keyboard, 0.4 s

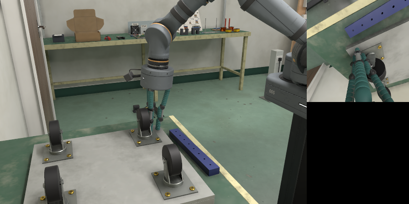R -11 390 799, -10 99 -1, 58 5 -81, 20. Base. Camera 1215, -1 36 93, 100 2 0

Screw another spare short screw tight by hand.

> r3
